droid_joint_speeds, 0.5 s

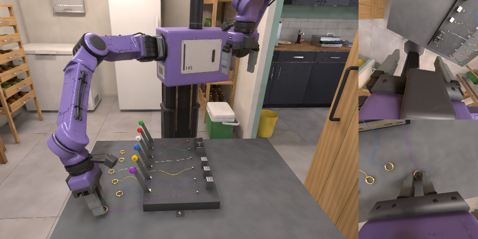R joints 108 53 26 59 -14 -58 97, 576 -512 870, 21 22 -95, 94 -30 14, 24. L joints 155 5 49 94 3 -88 77, 424 -4 1181, 0 0 -100, 0 -100 0, 94. Torso joints 787. Base. Camera 1078 -482 1376, -83 33 -45, 36 93 2

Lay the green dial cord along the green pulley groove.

[0.24, 0.05, -0.13, 0.18, -0.10, -0.03, 0.11, 0.66, 0.00, 0.00, 0.00, 0.00, 0.00, 0.00, 0.00, 0.00, 0.000, 0.000, 0.000, 0.000]
